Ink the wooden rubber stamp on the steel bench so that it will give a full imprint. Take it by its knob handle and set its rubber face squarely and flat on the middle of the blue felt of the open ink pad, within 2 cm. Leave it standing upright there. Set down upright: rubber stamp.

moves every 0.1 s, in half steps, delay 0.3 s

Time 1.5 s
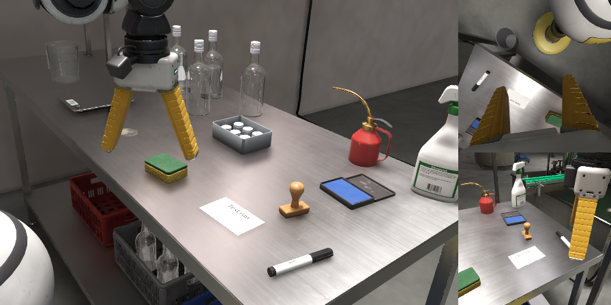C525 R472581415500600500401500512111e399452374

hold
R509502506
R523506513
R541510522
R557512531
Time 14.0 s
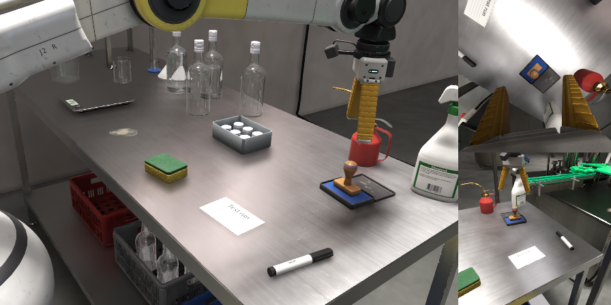C525 R575590474501600501509499600111e478517419

hold
hold
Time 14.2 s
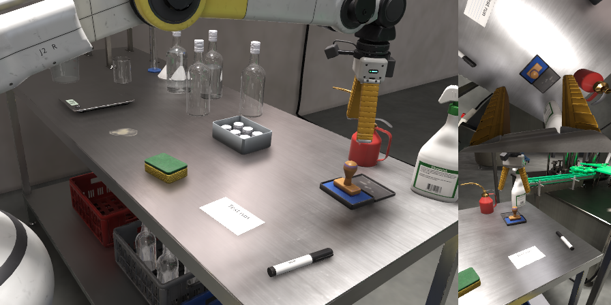C525 R575590474501600501509499600111e478517419

hold
hold
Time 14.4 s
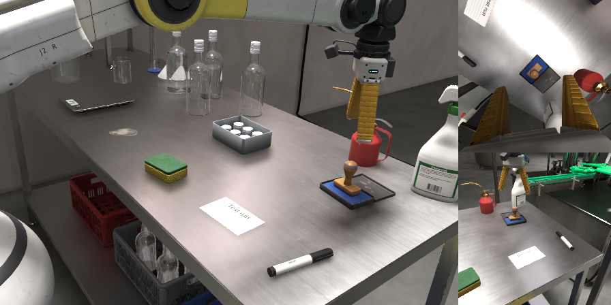C525 R575590474501600501509499600111e478517419

done
